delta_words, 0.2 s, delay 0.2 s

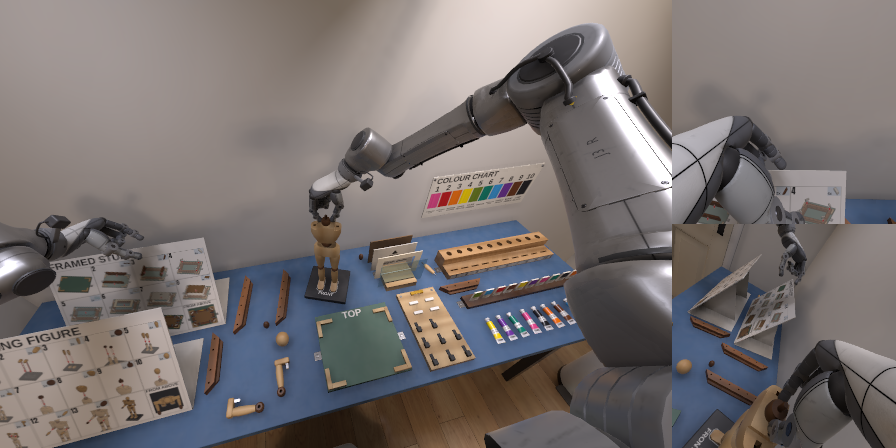R -29 467 539, 1 100 -1, -100 1 6, 10, tips 15 31 134, 17 69 135, 7 47 72, -11 44 63. L -505 464 429, 51 82 27, 49 -2 -87, 34, tips 13 -16 134, 17 -86 136, 7 -47 80, -11 -43 71. Base. Head -13 42. Camera 805, 0 67 74, 100 0 0

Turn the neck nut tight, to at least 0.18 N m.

R left 2 near 1 cw 40 close 10t501512497i501489497m500500497r500501498 L right 0t500501500i501500500m500500500r500500500 B500500500 E500500
